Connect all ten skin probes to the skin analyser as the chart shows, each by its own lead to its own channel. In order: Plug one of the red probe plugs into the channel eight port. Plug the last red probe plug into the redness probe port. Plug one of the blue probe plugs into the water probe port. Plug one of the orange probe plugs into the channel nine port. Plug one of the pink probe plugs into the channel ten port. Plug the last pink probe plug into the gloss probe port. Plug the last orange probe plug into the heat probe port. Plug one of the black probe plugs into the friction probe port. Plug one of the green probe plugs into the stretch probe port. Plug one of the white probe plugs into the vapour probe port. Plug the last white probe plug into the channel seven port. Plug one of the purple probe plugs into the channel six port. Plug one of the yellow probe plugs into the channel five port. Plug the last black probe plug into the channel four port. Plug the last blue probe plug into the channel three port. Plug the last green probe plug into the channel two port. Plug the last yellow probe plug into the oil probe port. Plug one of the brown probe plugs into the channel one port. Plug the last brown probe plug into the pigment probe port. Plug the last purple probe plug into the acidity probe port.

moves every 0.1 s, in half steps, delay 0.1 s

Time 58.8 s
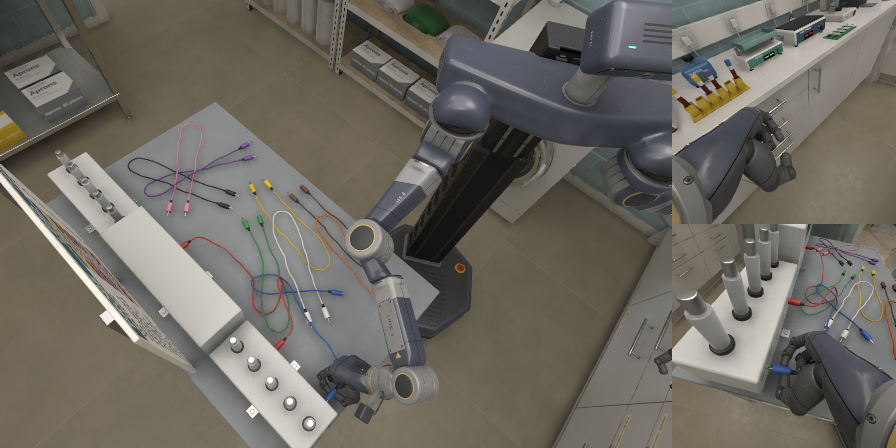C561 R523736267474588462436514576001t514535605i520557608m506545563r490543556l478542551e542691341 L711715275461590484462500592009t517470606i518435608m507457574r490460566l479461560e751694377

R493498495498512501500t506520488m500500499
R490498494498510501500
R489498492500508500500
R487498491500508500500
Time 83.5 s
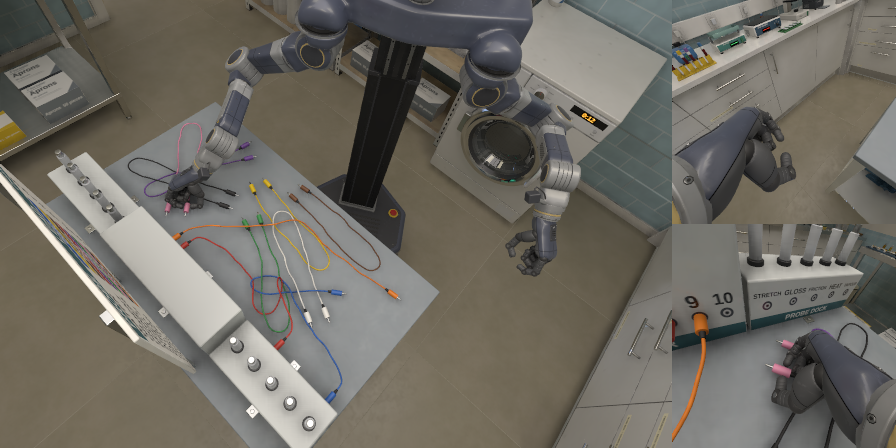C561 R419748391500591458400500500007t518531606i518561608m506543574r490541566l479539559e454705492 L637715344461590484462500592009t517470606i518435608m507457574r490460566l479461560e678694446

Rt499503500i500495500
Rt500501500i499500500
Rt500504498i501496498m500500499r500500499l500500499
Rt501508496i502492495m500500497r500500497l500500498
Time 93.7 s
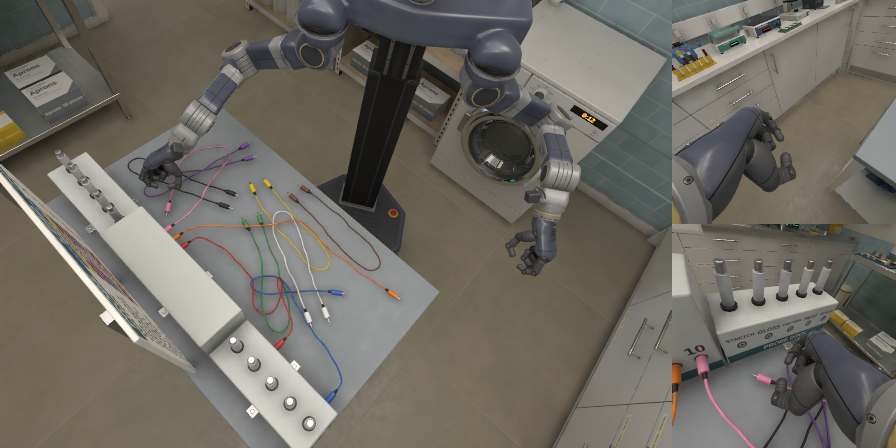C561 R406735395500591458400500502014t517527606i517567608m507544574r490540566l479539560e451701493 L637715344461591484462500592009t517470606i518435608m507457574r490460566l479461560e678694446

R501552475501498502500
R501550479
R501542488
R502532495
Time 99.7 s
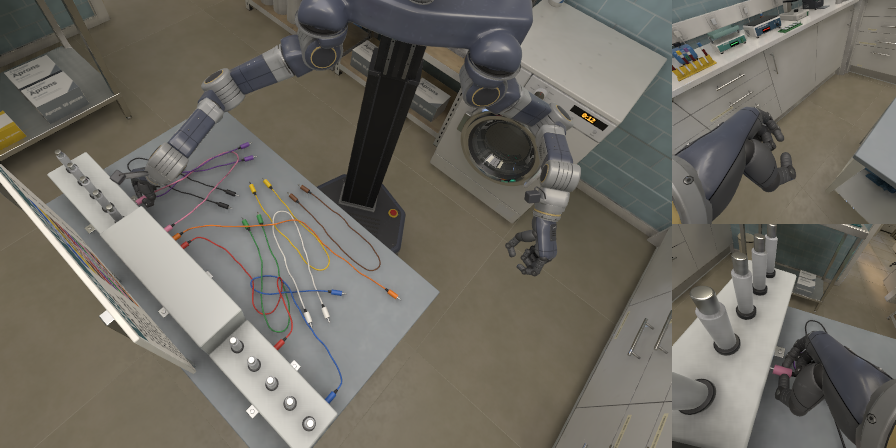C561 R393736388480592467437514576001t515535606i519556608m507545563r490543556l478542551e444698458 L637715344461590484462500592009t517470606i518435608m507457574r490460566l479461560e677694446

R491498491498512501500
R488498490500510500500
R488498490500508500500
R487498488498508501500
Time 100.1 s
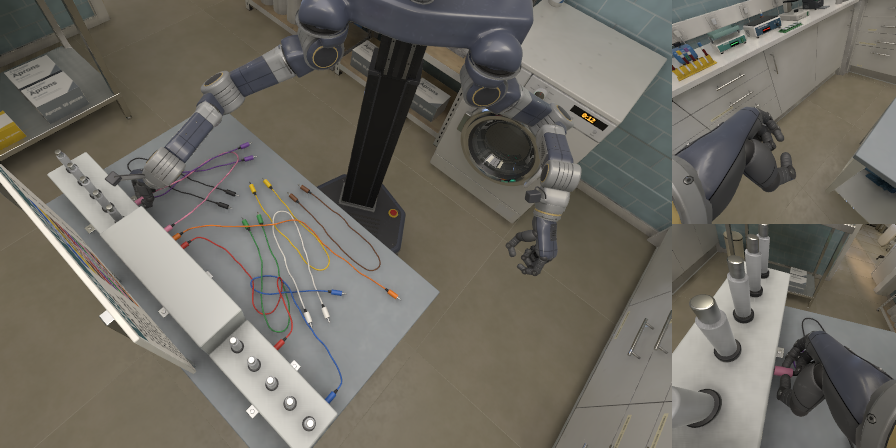C561 R392736388477592469444514582001t513535606i518557608m507545563r490543556l478542551e444696454 L637715344461590484462500592009t517470606i518435608m507457574r490460566l479461560e677694446

R487498487
R490498489
R491498491498502501500t509521487
R489498492498500501500
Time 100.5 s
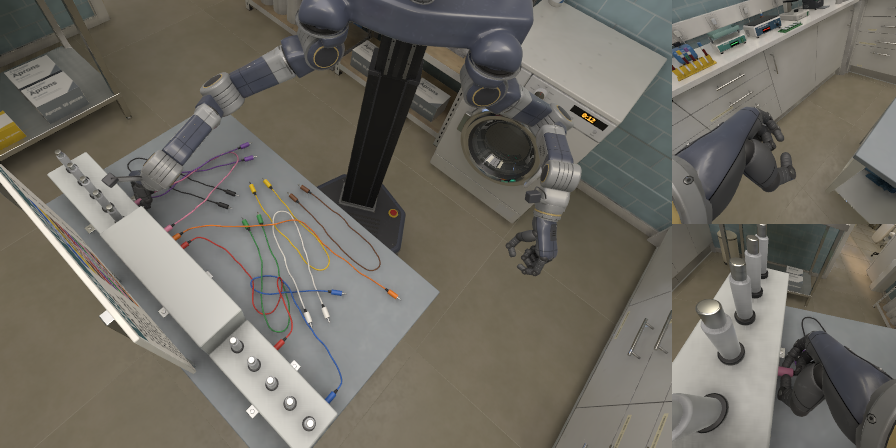C561 R391736387476592469447514584001t512535606i518557608m507545563r490543556l478542551e444696452 L637715344461590484462500592009t517470606i518435608m507457574r490460566l479461560e677694446

R493498495500494500500
R497498499501488502500t508520487
R499498503498482501500
R503498505498480501500
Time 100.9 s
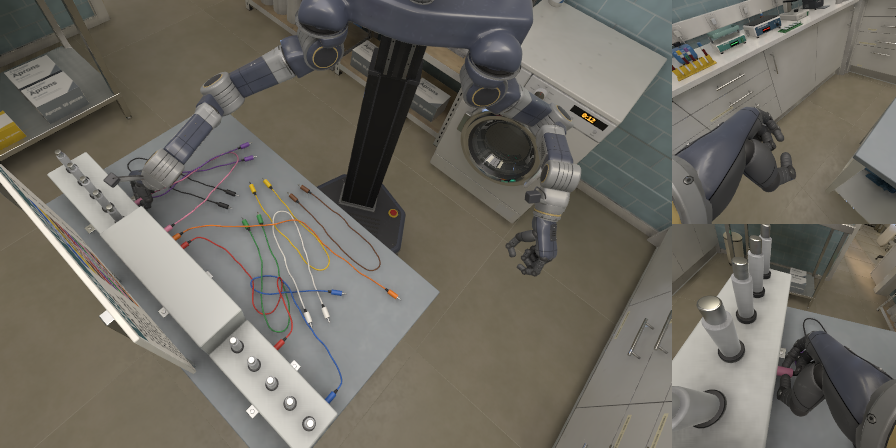C561 R392736387477592468442514580001t514535606i519556608m507545563r490543556l478542551e444696453 L637715344461590484462500592009t517470606i518435608m507457574r490460566l479461560e677694446

R503498505500486500500
hold
Rt504517490i504483490l501500499
Rt503513493i503487493m500500499r500501499l500501499
Rt502510495i502490495
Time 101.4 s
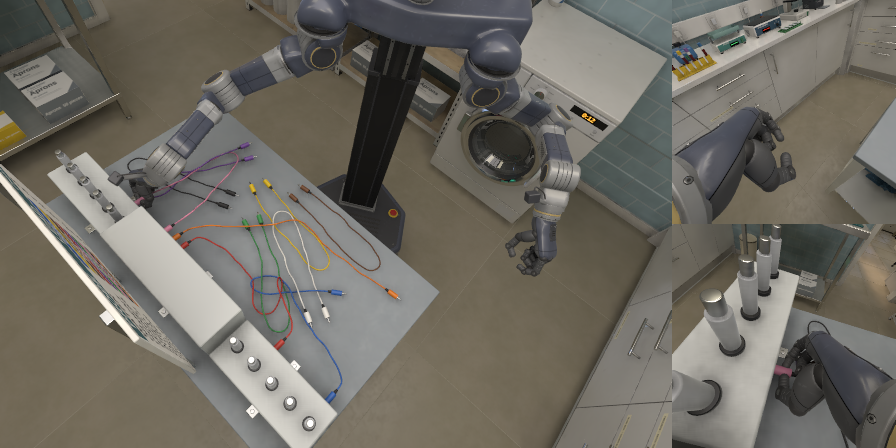C561 R392736387480592466436514575002t516534606i518556608m507545562r490544555l478542550e444698457 L637715344461591484462500592009t517470606i518435608m507457574r490460566l479461560e677694446

hold
R501500502t501505497i501494497l500499500
Rt500501500i500499500m500500501r500499500
Rt500499500i500501500
Rt500497500i500502500
Rt500496500i499503499
Rt500494501i499507499m500499503r500499502l501500501
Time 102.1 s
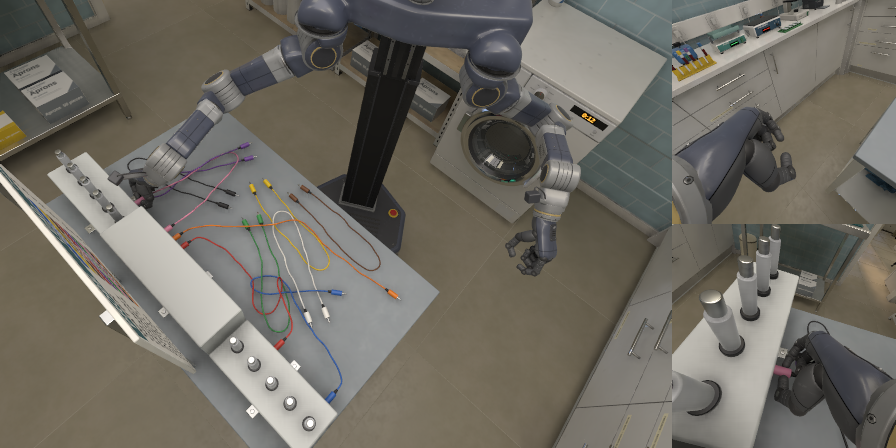C561 R392736387480592466436514575005t515532607i518559609m507545563r490543555l477542550e444698458 L637715344461591484462500592009t517470606i518435608m507457574r490460566l479461560e677694446

Rt501496499m500499507r500498506l501499503
Rt502500499i500504500m500498507r500499505l501498506
Rm500499507r499501505l501499504
Rm500500505r500499504l501498504
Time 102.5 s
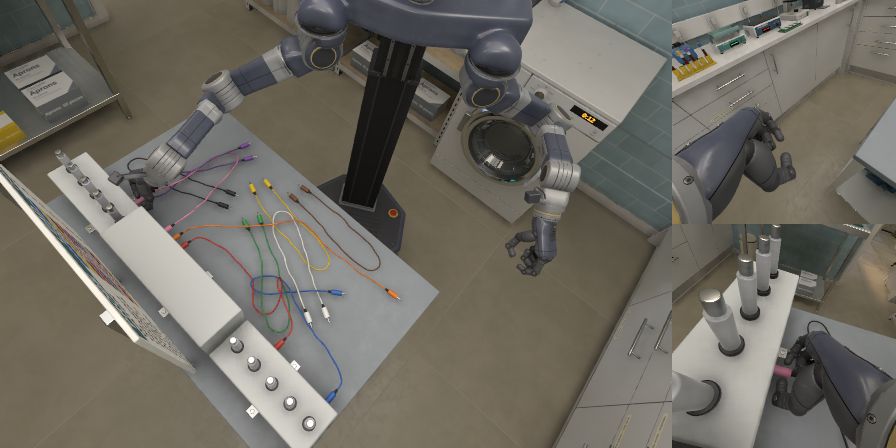C561 R392736387480592466436514575011t517529606i518565608m507543571r490542561l478540555e444698458 L637715344461591484462500592009t517470606i518435608m507457574r490460566l479461560e677694446

Ri500499500r500499505l501499503
R501496502
R502488504l500500502
R504476504e493488504
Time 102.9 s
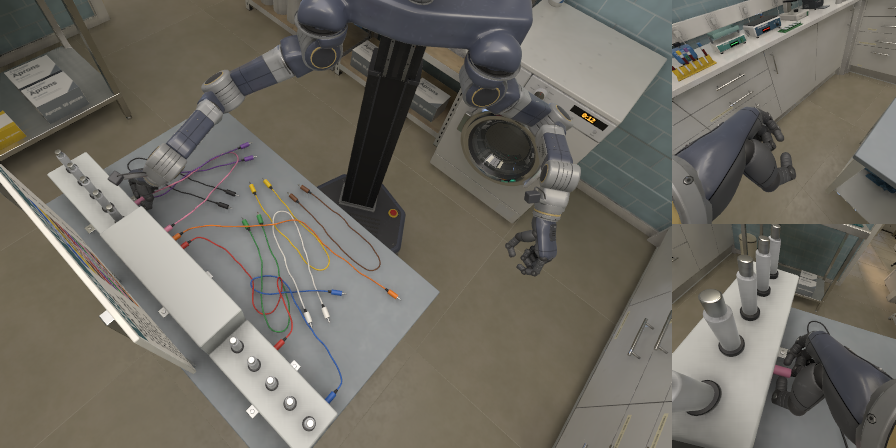C561 R392736388480592466436514575010t517529606i518564608m507544574r490541565l479539558e444698458 L637715344461591484462500592009t517470606i518435608m507457574r490460566l479461560e677694446

R519470502500494500500e493490508
R544470493501486502500e498498510
R566474484501478502500e502506508
R582482476501474502500e504510504
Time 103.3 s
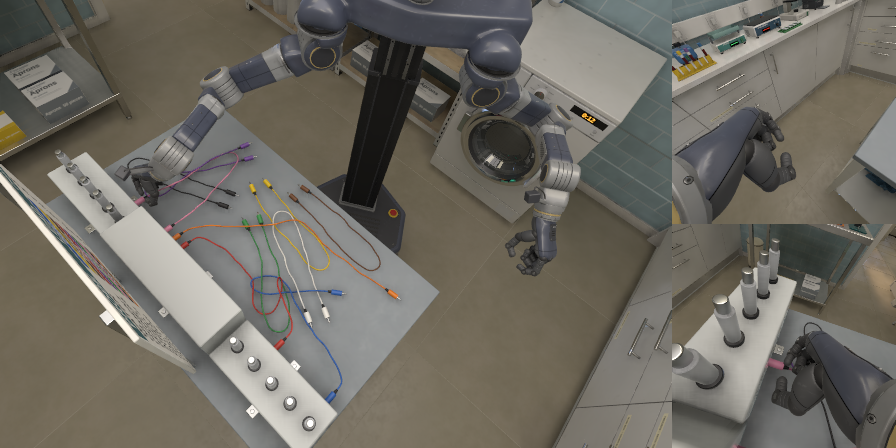C561 R401729386483592465428513569010t517529606i518564608m507544574r490541566l479539559e443697460 L637715344461591484462500592009t517470606i518435608m507457574r490460566l479461560e677694446

R591490472501470502500e507514501
R599494470501468502500e509514495
R604496470501468502500e509512491
R603498468499468503500e509512487
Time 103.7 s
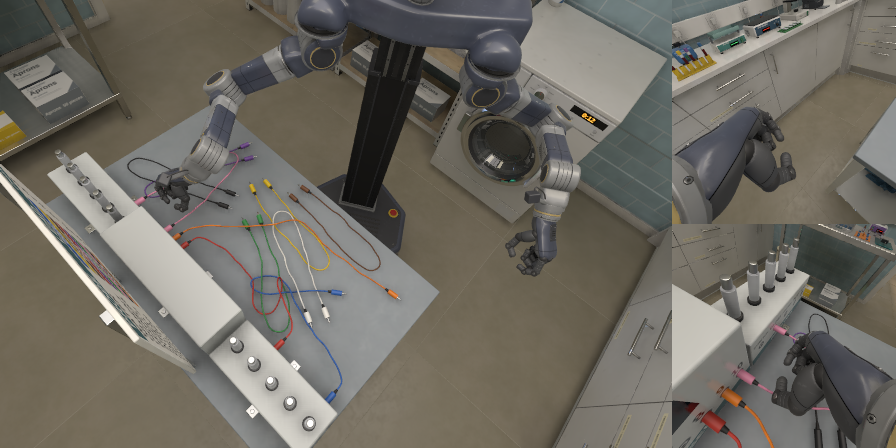C561 R422728379489592462414511550010t517529606i518564608m507544574r490541566l479539559e445700459 L637715344461591484462500592009t517470606i518435608m507457574r490460566l479461560e678694446

R603500468499468503500e509510482
R603500468501466502500e510508475
R603500468500466500500e510506470
R601500469500466500500e510504466
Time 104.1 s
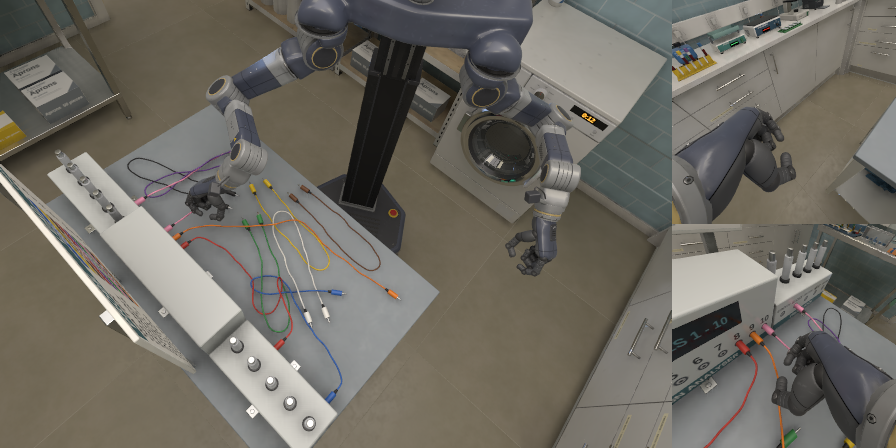C561 R442728373496592461405509530010t517529606i518564608m507544574r490541566l479539559e446701456 L637715344461591484462500592009t517470606i518435608m507457574r490460566l479461560e677694446

R599498470499468503500e510502461
R596498472499470503500e510500459
R595498470498470501500e514500457
R596500469498468501500e517498453
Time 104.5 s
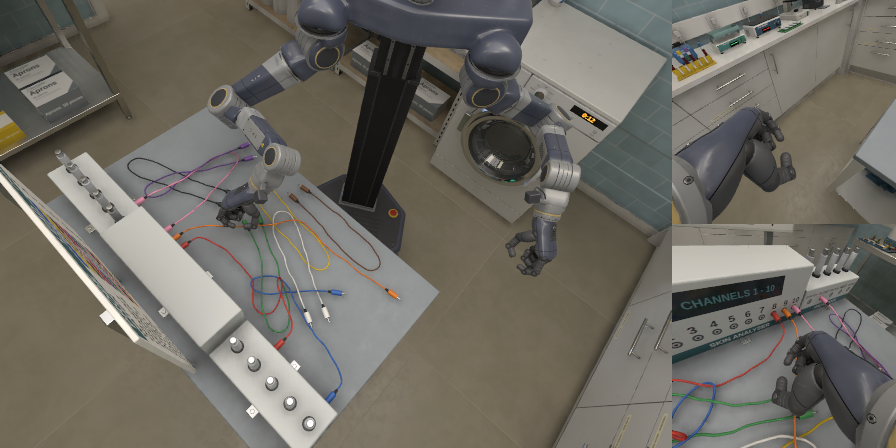C561 R467728365505592460400507504010t517529606i518564608m507544574r490541566l479539559e450702445 L637715344461591484462500592009t517470606i518435608m507457574r490460566l479461560e677694446

R601500469499466503500e518498448
R603498468499466503500e523496444
R601498469498468501500e527494446
R595500470498470501500e527492448
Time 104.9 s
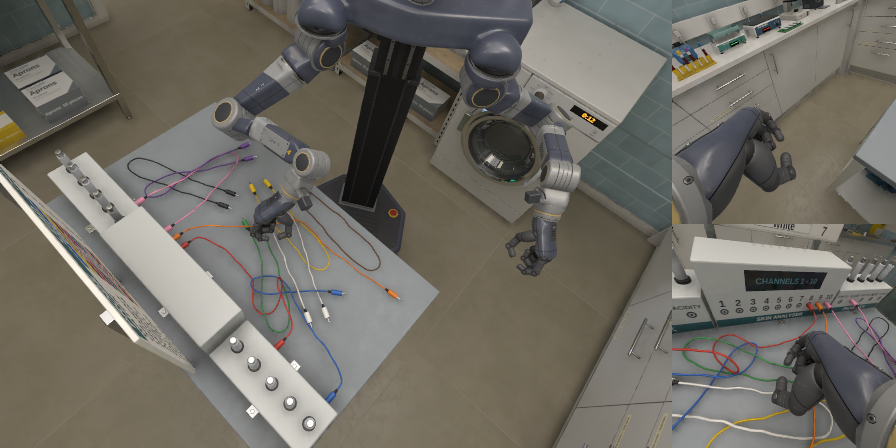C561 R487728358512592462402506482010t517529606i518564608m507544574r490541566l479539559e453701436 L637715344461591484462500592009t517470606i518435608m507457574r490460566l479461560e678694446

R593500471498470501500e528492450
R597498471498468501500e532492448
R601498469498466501500e536490448
R602498466496466502500e541490448
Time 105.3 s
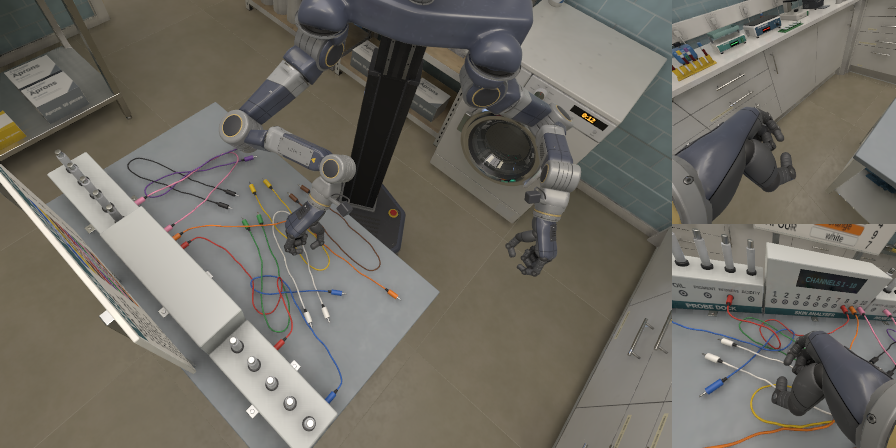C561 R512728350521592465410504456010t517529606i518564608m507544574r490541566l479539559e462699421 L637715344461590484462500592009t517470606i518435608m507457574r490460566l479461560e677694446

R600498467496468500500e543488451
R601500469497468499500e544488455
R601500469498468501500e547486456
R601504469496468500500e549486459
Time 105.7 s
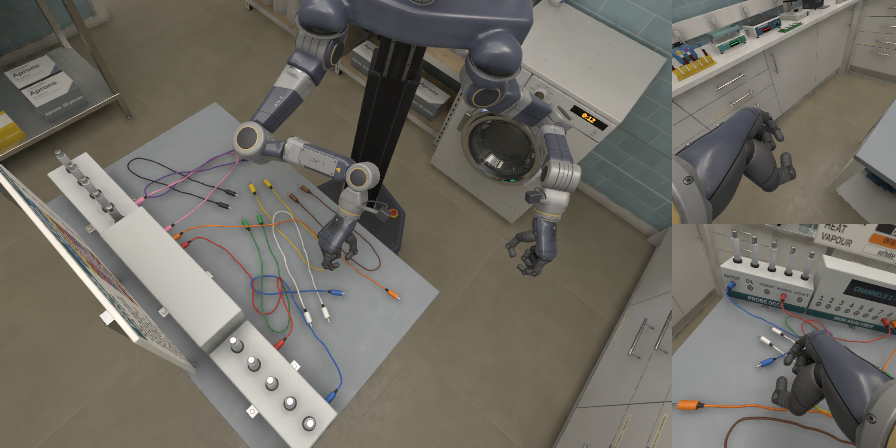C561 R532728344527591469422502438010t517529606i518564608m507544574r490541566l479539559e470697413 L637715344461591484462500592009t517470606i518435608m507457574r490460566l479461560e677694446

R596506469496468500500e547488465
R588508474497470499500e545490470
R571506480497476499500e538492478
R548504485497484499500e529494486
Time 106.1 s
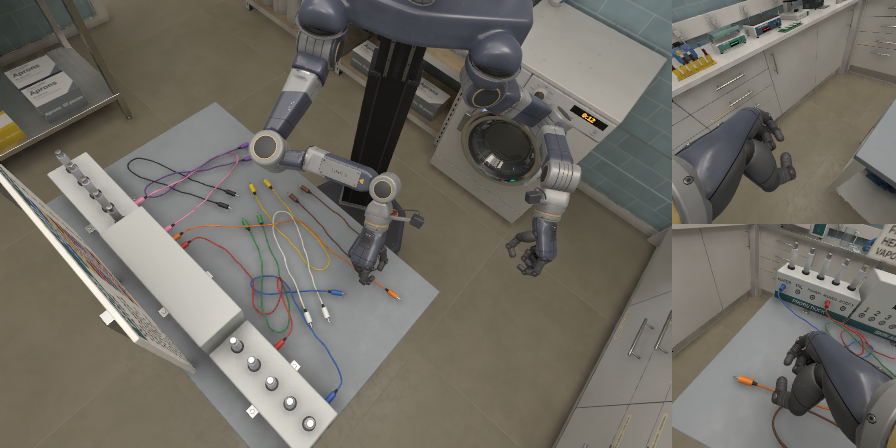C561 R555730337534591475439501421010t517529606i518564608m507544574r490541566l479539559e483693404 L637715344461590484462500592009t517470606i518435608m507457574r490460566l479461560e678694446

R527502491497490499500
hold
hold
hold
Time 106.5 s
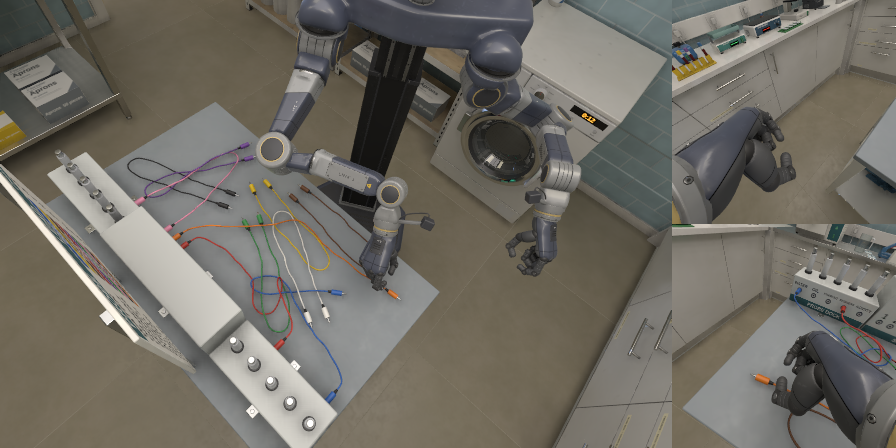C561 R558730336535591476443500418010t517529606i518564608m507544574r490541566l479539559e485693403 L637715344461590484462500592009t517470606i518435608m507457574r490460566l479461560e678694446

hold
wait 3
R502508499t500497500i500503500
R507518496500502500500
R515536490
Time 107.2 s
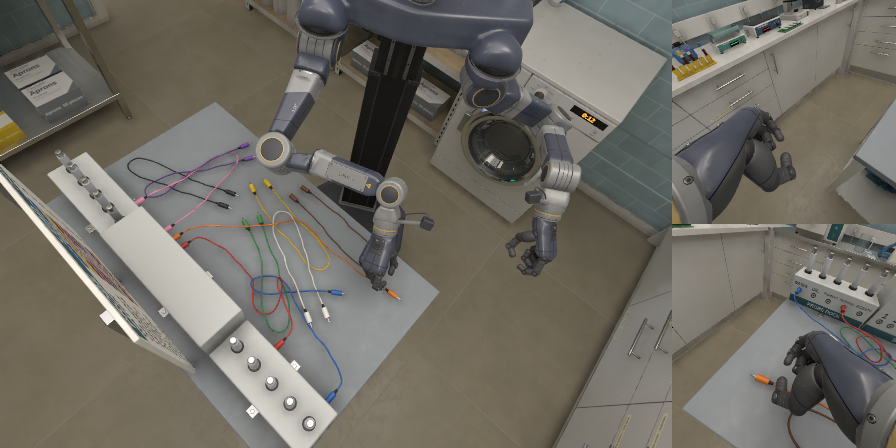C561 R559731335535590476443500418011t517529606i518565608m507544574r490541566l479539559e485693403 L637715344461590484462500592009t517470606i518435608m507457574r490460566l479461560e678694446

R521550485500502500500
R522554486500504500500e532510497
R517548489
R508538494
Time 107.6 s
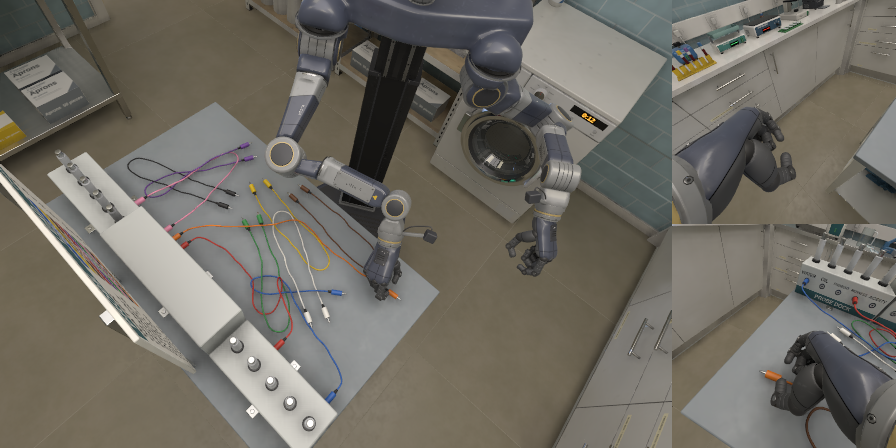C561 R563742332534591475441500419014t517526606i518567608m507544574r490541566l479539559e492696402 L637715344461590484462500592009t517470606i518435608m507457574r490460566l479461560e677694446

R501530502
R499520503
R498510501
hold
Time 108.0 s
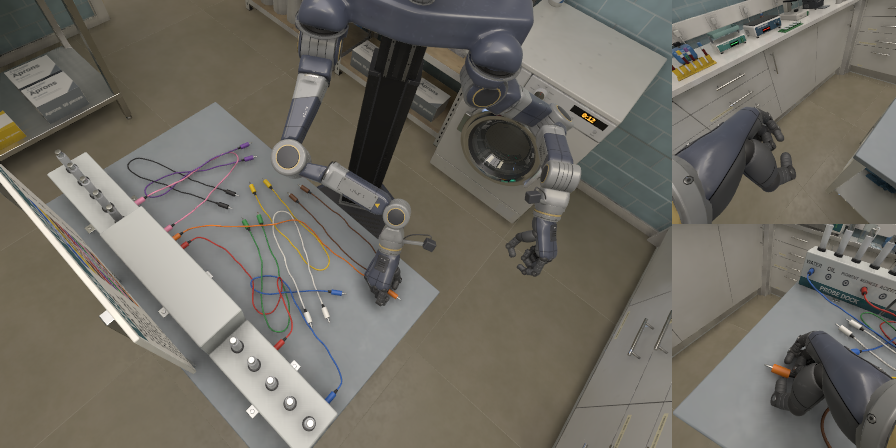C561 R564748331534591475441500419014t517526606i518567608m507544574r490541566l479539559e493698403 L637715344461590484462500592009t517470606i518435608m507457574r490460566l479461560e677694446

R499502503i499501500
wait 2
Rt500504501i500496501
hold
Ri501495500
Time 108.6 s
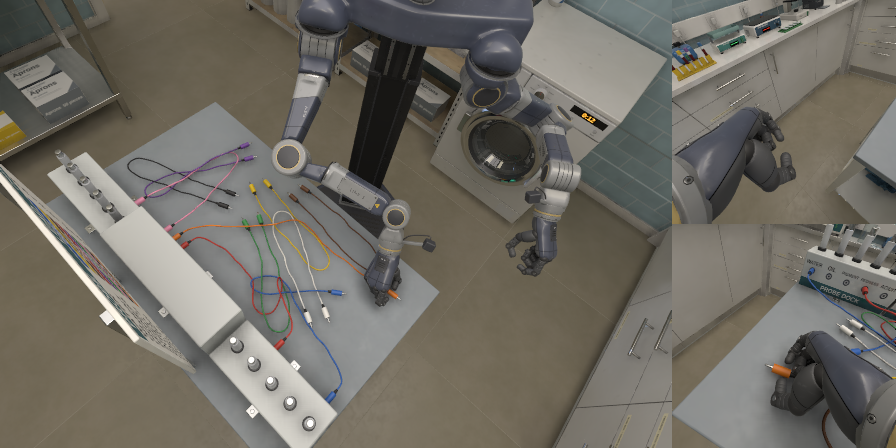C561 R564748331534591475441500419012t518528606i517566608m507544574r490541566l479539559e493698403 L637715344461590484462500592009t517470606i518435608m507457574r490460566l479461560e677694446

Rt500503500i501495500
Ri501495500
Ri500495500
Rt499503500i500495500
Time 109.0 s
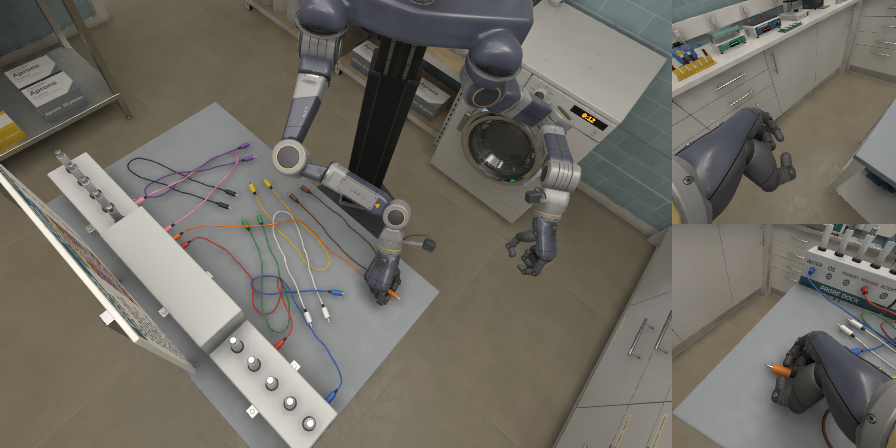C561 R564748331534591475441500419006t518531606i518560608m507544574r490541566l479539559e494698403 L637715344461590484462500592009t517470606i518435608m507457574r490460566l479461560e677694446

Rt499503500i500495500
Rt500501499i501498499
Rt500506497i501494496m500500498r500500498l500501498
Rt501510494i502491493m500500497r500500497l501500497
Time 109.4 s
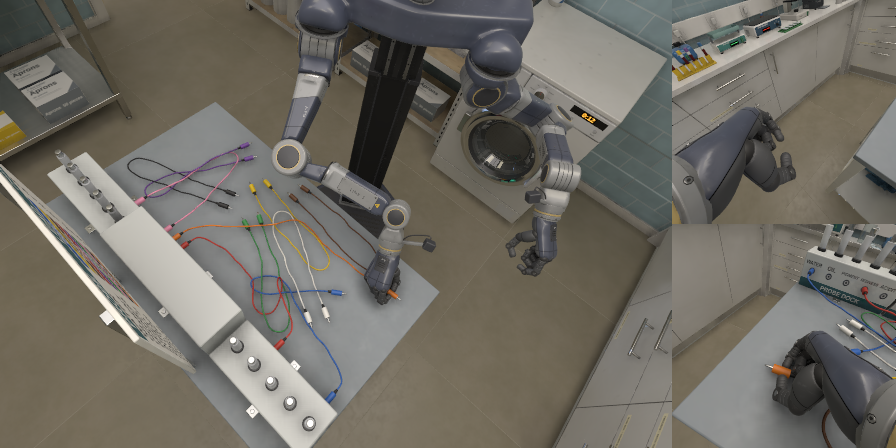C561 R564748331534591475441500419004t518532607i518557608m507544574r490541566l479539559e494698403 L637715344461590484462500592009t517470606i518435608m507457574r490460566l479461560e677694446

Rt501511495i502490494m500500497l501500497
R499496503t501512495i502489495m500500497r500500497l501501498
R497490504t501510496i502490496m500500497r500500497l501500498
R491478505500502500500t500508496i501491496m500500497l500500498
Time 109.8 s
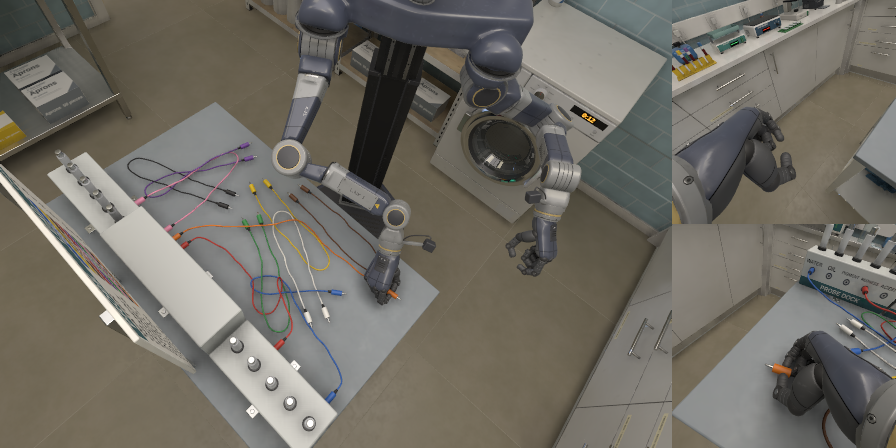C561 R564748331534591475441500420002t518534606i519557607m507544570r490541562l479540556e493698403 L637715344461590484462500592009t517470606i518435608m507457574r490460566l479461560e677694446

R477466507500506500500t500505498i501494497m500500497r500500497l500500498
R455458514500512500500t500504498m500500497l500500498e467488501
R429452520502518499500m500500497r500501497l500501498e451490509
R412450525502522499500m500500497e444494517
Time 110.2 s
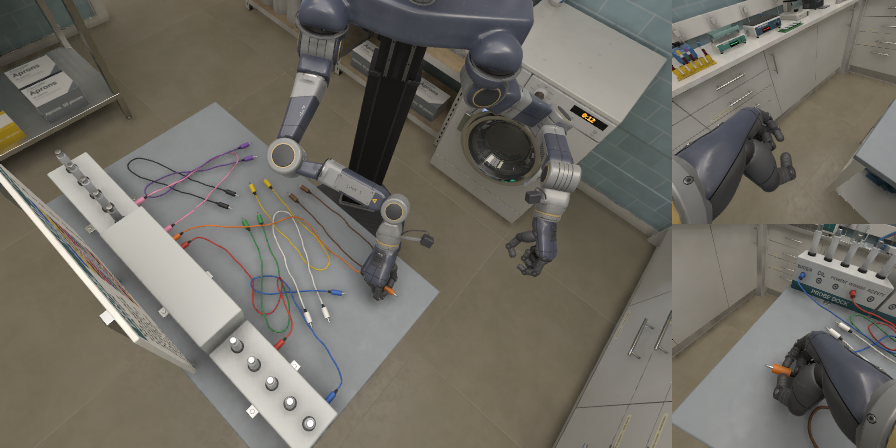C561 R559742332533591474437500422002t518534606i518557608m507544566r490541559l479540553e489697403 L637715344461590484462500592009t517470606i518435608m507457574r490460566l479461560e677694446

R405452526502524499500t501506497i502492496m500501498l500501499e442496523
R407452525502524499500t501508496i502491495m500501498r499501498l500501499e446496523
R409454524502524499500t501509495i502490494e449494524
R409458524501524497500t501510495i501489494l500501499e451494527
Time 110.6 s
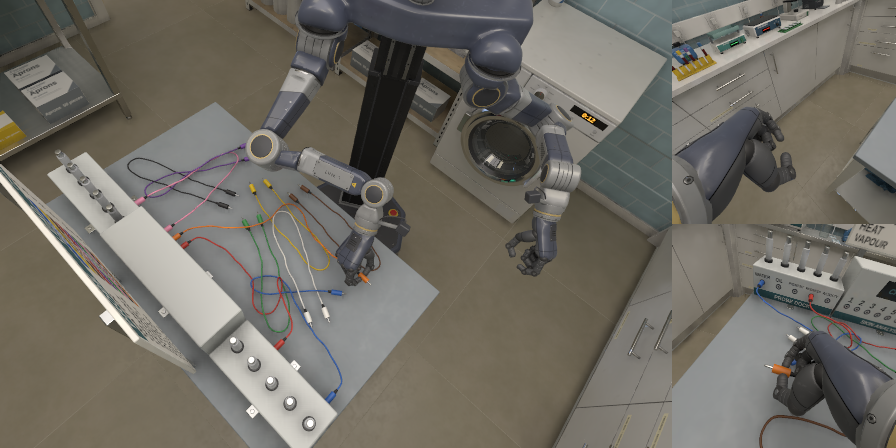C561 R537730338528591469423502436002t518534606i519557608m507545563r490542557l478541551e474696409 L637715344461590484462500592009t517470606i518435608m507457574r490460566l479461560e677694446

R404462524501524497500t501511494i501488493r500501499e450494530
R398470525502524499500e451498536
R395480522502524499500e452502542
R396488521502524499500t502510495i495491494e456504545
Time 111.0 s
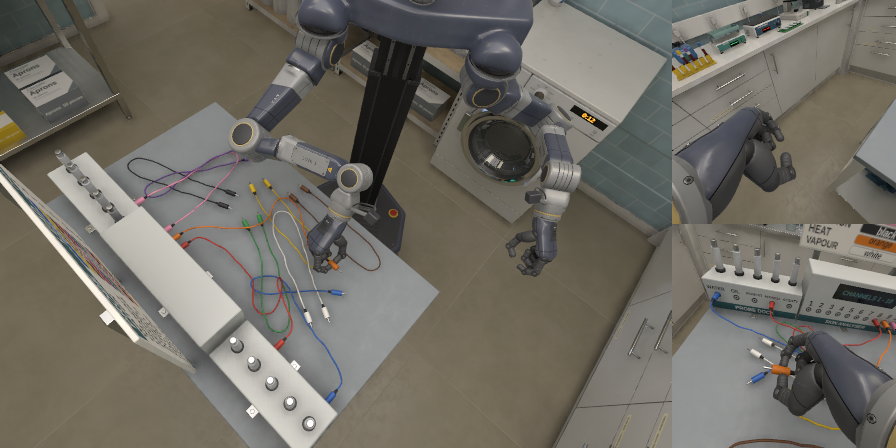C561 R519724342524590465414503449001t517534606i526556608m507545563r490543556l478542551e466695415 L637715344461590484462500592009t517470606i518435608m507457574r490460566l479461560e677694446

R401492521502524499500t504508495i494493495e458506546
R401492521502522499500t504504498i495496497e463504546
R396492521502524499500i498495497e464502548
R395492522501524497500e466500548
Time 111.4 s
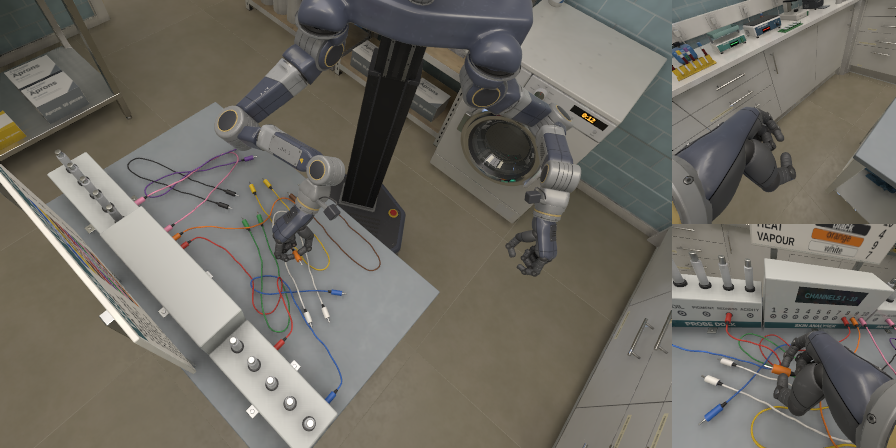C561 R493721346518591462406505467002t519534606i520557608m507545563r490543556l478542551e455696428 L637715344461590484462500592009t517470606i518435608m507457574r490460566l479461560e677694446

R395492527499524498500e469500549
R400494533500524500500e473502552
R408496540500524500500e477504552
R413498549501524497500e482508556
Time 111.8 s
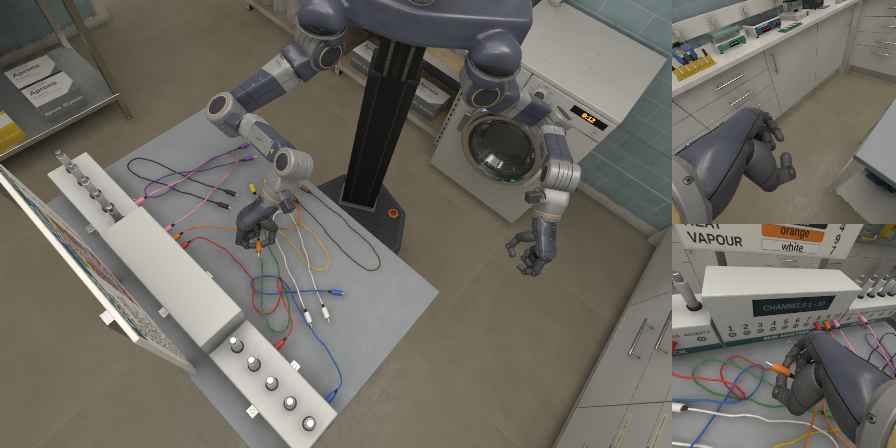C561 R471720352512590459401506485003t520534606i518557608m507545563r490543556l478542551e448697440 L637715344461590484462500592009t517470606i518435608m507457574r490460566l479461560e677694446

R412498556501524497500e482508561
R408498558499524498500e485506564
R407500560500524500500e490506564
R409500560500524500500e492504560
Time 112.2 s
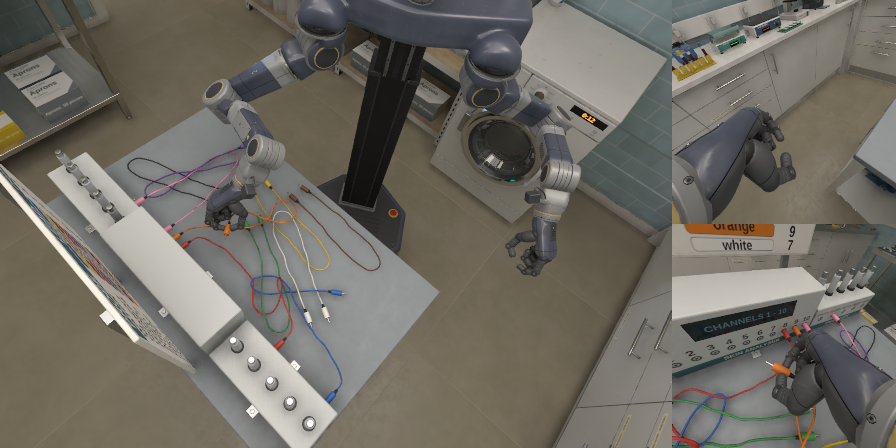C561 R451720364506590457400508503003t520534606i518557608m507545563r490543556l478542551e445699454 L637715344461590484462500592009t517470606i518435608m507457574r490460566l479461560e677694446

R412500560501524497500e495504556
R415500563501524497500e499504555
R421502565499524498500e501504555
R424502568499524498500e504504552
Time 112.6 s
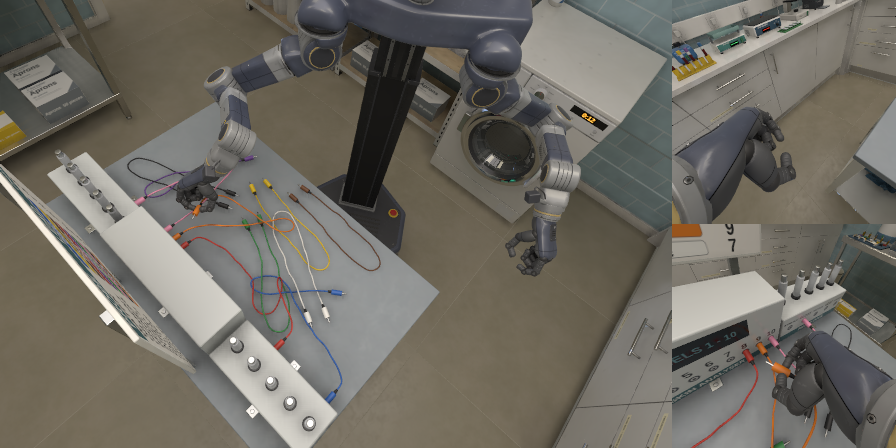C561 R431720377500590457403510521003t520534606i518557608m507545563r490543556l478542551e445700467 L637715344461590484462500592009t517470606i518435608m507457574r490460566l479461560e677694446

R422504571500524500500e506504551
R420504572500524500500e507502550
R421504574499524498500e509502545
R423504573499524498500e509500540
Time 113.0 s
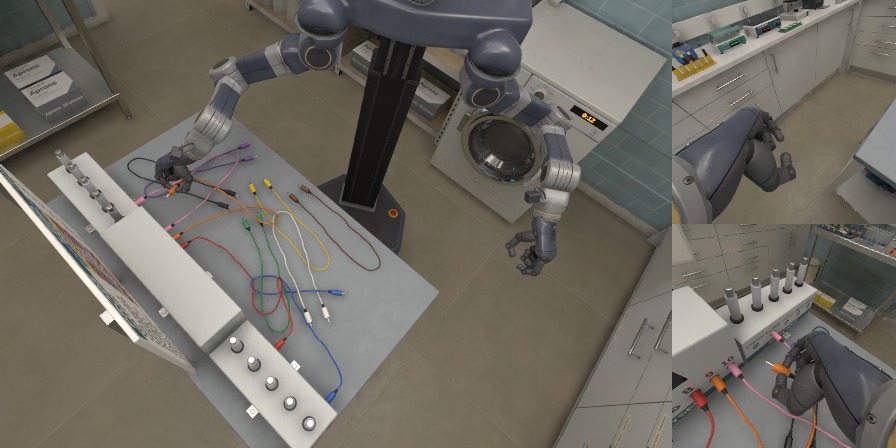C561 R414721392493590457408511538003t520534606i518557608m507545563r490543556l478542551e446701479 L637715344461590484462500592009t517470606i518435608m507457574r490460566l479461560e677694446

R425504569499524498500e506498535
R425506565500524500500t499504497e505496527
R423510564500524500500e504496521
R420522554499524498500e503498510
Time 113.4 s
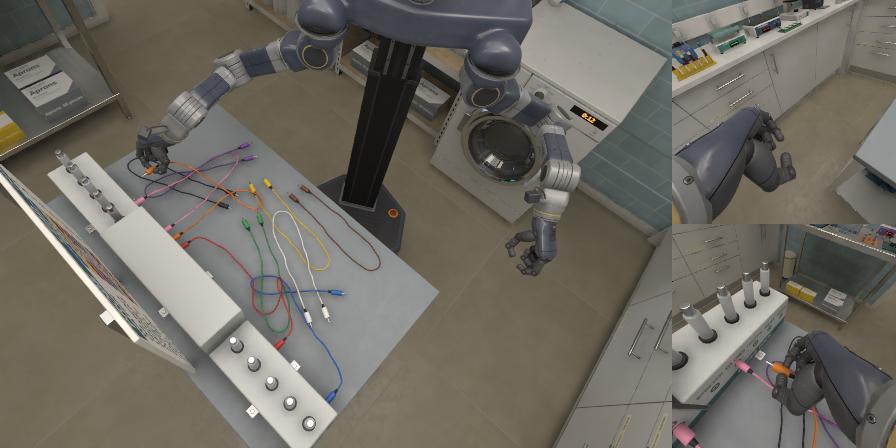C561 R397723407487590458417513554002t519534606i518557608m507545563r490543556l478542551e448700485 L637715344461590484462500592009t517470606i518435608m507457574r490460566l479461560e678694446

R421538538499522498500e500502496
R434546520500518500500t499505498i501493497e497502486
R454546506500514500500t500507497i502492496e497504481
R474538497498508501500t500508496i502491495e498506483
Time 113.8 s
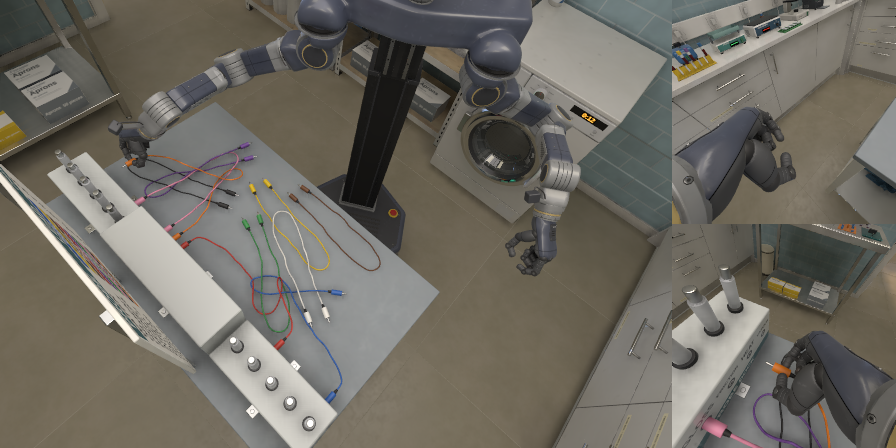C561 R380731414482590460426514566002t519534606i518557608m507545563r490543556l478542551e447700483 L637715344461591484462500592009t517470606i518435608m507457574r490460566l479461560e677694446

R488524495t500509495i502490494
R498512496t500508496i501491495
Rt500504498i500495497
hold
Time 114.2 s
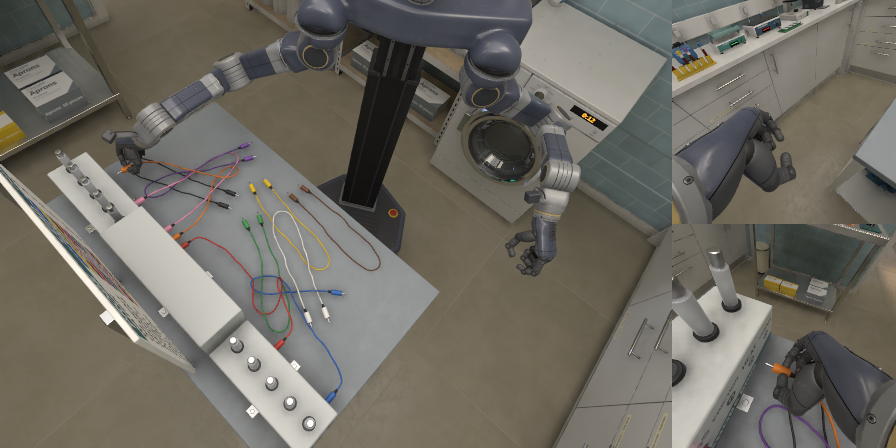C561 R378736413481590460427514567002t518534606i518557608m507545563r490543556l478542551e448701482 L637715344461591484462500592009t517470606i518435608m507457574r490460566l479461560e678694446

hold
Ri501494497
hold
R503498501
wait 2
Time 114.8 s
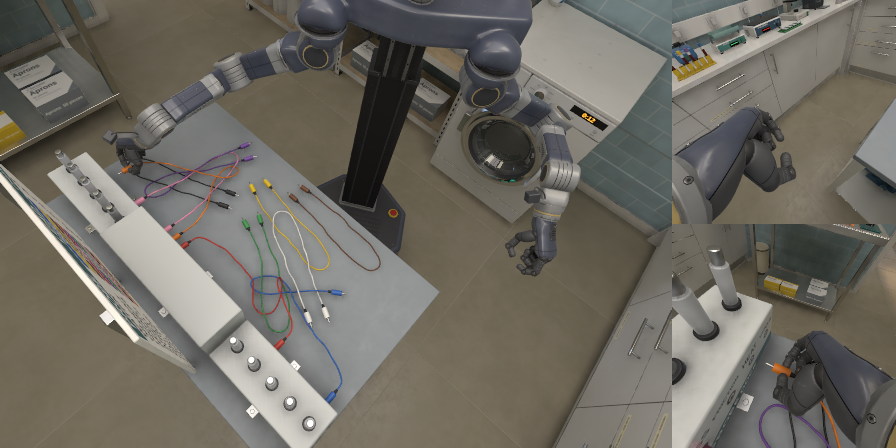C561 R378736413481590460427514567002t518534606i518558608m507545563r490543556l478542551e448701482 L637715344461591484462500592009t517470606i518435608m507457574r490460566l479461560e678694446

hold
R495498494510498493500
R490498485518494486500
R486496482512496489500i501493497
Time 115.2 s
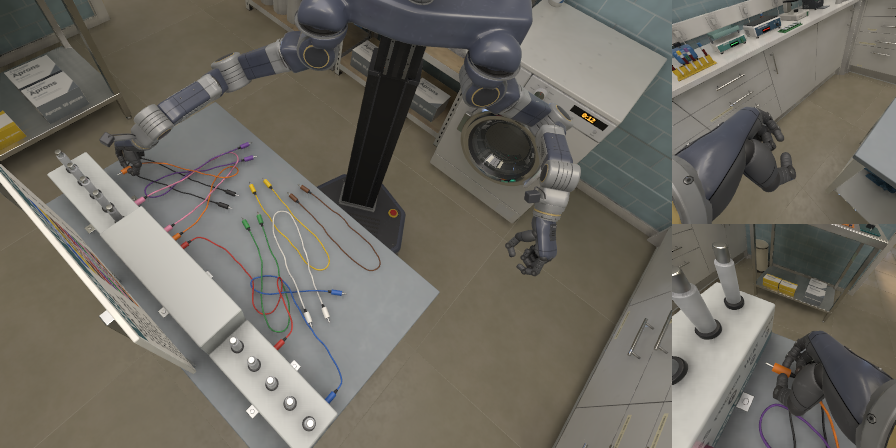C561 R377736412484592464427514567002t518534606i518558608m507545563r490543556l478542551e446700480 L637715344461590484462500592009t517470606i518435608m507457574r490460566l479461560e678694446

R486498485i501494497
R490498489500500500500
R492496493
R492496493498502501500
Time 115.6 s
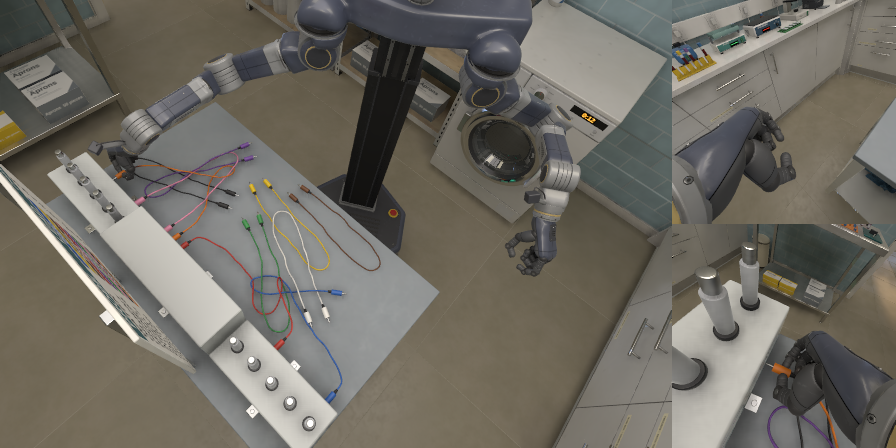C561 R375736409488594468427514566002t518534606i518557608m507545563r490543556l478542551e443696473 L637715344461591484462500592009t517470606i518435608m507457574r490460566l479461560e678694446

R494498492500504500500
hold
Rt501505498i502493496
Rt501506497i502491495
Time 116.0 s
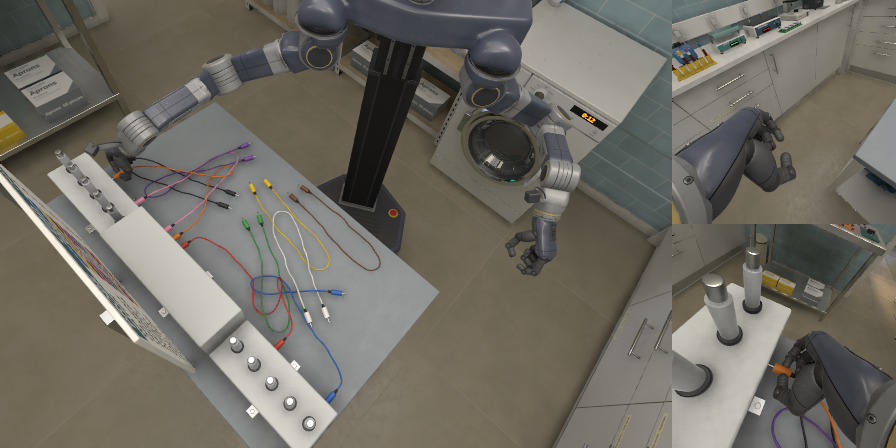C561 R374736408488594468428514568002t518534606i519557608m507545563r490543556l478542551e442695471 L637715344461590484462500592009t517470606i518435608m507457574r490460566l479461560e678694446

Rt501508496
R499500498498500501500t502511495i502488493
R497498495498504501500t502517490i503482488m500500501r500500501l500500501
R495498491500510500500t503519489i504481487
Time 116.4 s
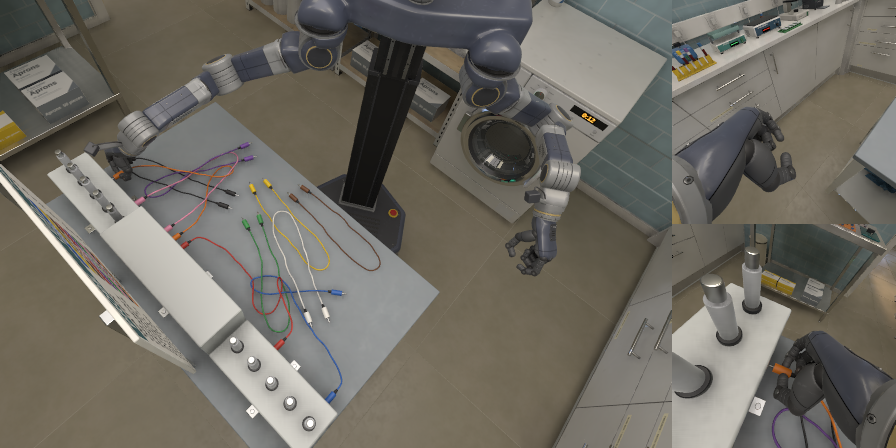C561 R374736408487594468428514568002t518534606i519557607m507545563r490543556l478542551e442695471 L637715344461591484462500592009t517470606i518435608m507457574r490460566l479461560e678694445

R495498489500512500500t503520488i504480486
R493498490501512502500r500501499
R493496490499512503500m500500499l501500499
R490496489498510501500
